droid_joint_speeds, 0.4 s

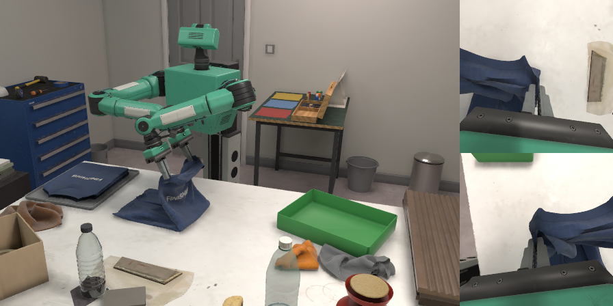R joints 86 3 -91 104 -94 61 1, 407 214 1022, -9 48 -87, 98 18 -1, 4. L joints 109 33 -119 96 -85 93 -22, 601 253 1024, -7 40 -92, 98 18 0, 6. Torso joints 673. Base. Camera 1718 1290 1687, -78 -52 -35, -56 83 2

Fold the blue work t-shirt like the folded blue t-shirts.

[-0.21, 0.36, -0.09, 0.22, -0.16, -0.23, -0.15, 0.99, -0.17, -0.36, -0.06, -0.22, -0.01, -0.04, 0.15, 0.93, 0.000, 0.000, 0.000, 0.000]
